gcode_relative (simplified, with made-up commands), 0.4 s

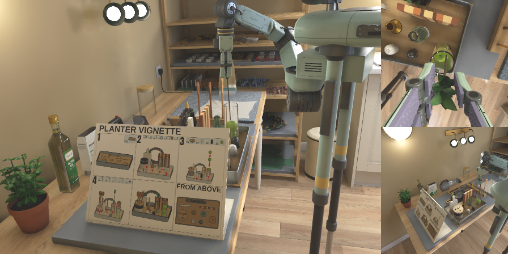R 540 18 343, 3 -1 -100, 55 -84 2, 25. Base. Camera -116 1152 625, 56 -74 -37, -81 -58 -7

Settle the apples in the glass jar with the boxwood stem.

G91 G1 X0.3 Y-1.5 Z-4.3 A0.0 B0.0 C0.0 S13.5
